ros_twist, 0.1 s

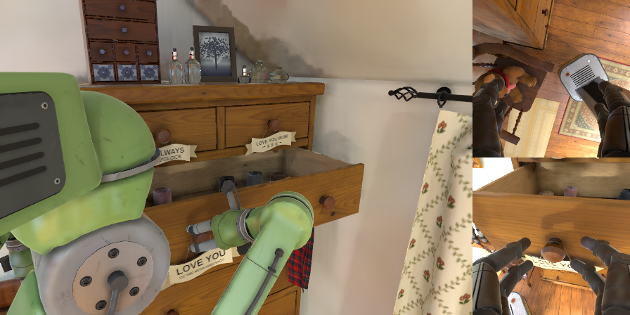R 441 -166 1260, 49 74 -46, 83 -55 0, 69, tips 19 -36 147, 18 49 147, -18 36 147, -18 -36 147. L 336 211 1086, 9 -6 -99, -56 -83 0, 126, tips 18 74 147, 18 -74 147, -18 -74 147, -18 74 147. Camera -129 -388 1608, 93 25 -28, 26 -96 1

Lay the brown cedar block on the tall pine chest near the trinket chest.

right_twist: {linear: {x: 0.053, y: 0.035, z: 0.226}, angular: {x: 0.00, y: 0.00, z: 0.00}}
right_gripper: {position: 0.056}
right_thumb: {thumb_x: 0.000, thumb_y: 0.000, thumb_z: 0.000}
right_index: {index_x: 0.000, index_y: -0.011, index_z: 0.000}
right_middle: {middle_x: 0.000, middle_y: 0.000, middle_z: 0.000}
right_ring: {ring_x: 0.000, ring_y: 0.000, ring_z: 0.000}
left_twist: {linear: {x: -0.008, y: -0.004, z: 0.002}, angular: {x: 0.00, y: 0.00, z: 0.00}}
left_gripper: {position: 0.126}
left_thumb: {thumb_x: 0.000, thumb_y: 0.000, thumb_z: 0.000}
left_index: {index_x: 0.000, index_y: 0.000, index_z: 0.000}
left_middle: {middle_x: 0.000, middle_y: 0.000, middle_z: 0.000}
left_ring: {ring_x: 0.000, ring_y: 0.000, ring_z: 0.000}
